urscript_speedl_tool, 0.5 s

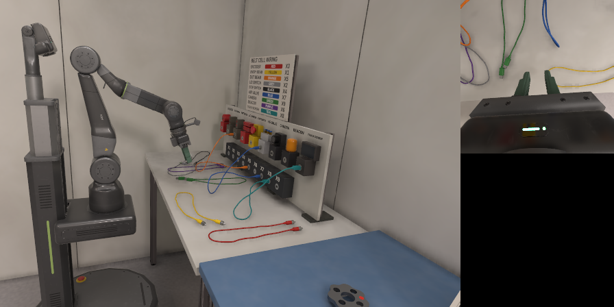R -164 359 1245, 31 94 12, 38 0 -92, 30. Base. Camera 1328, 2 25 97, 100 -7 0

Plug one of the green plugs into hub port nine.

speedl(in_tool([0.011, -0.011, -0.016, 0.00, 0.01, 0.00]), a=5)
rq_move(186)
set_base([0.000, 0.000, 0.000])
